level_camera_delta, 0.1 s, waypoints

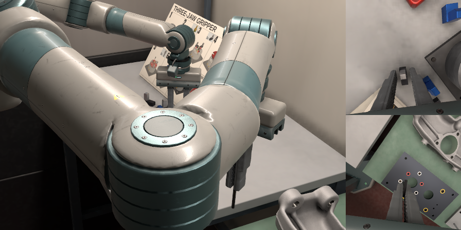R 118 497 673, 0 100 0, 80 0 -59, 4. L 26 706 1271, 0 100 0, -100 0 9, 30. Base. Camera 735, 1 48 88, 100 -1 0

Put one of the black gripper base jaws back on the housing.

R500500500500501500496 L500500500500501500470 B500500500
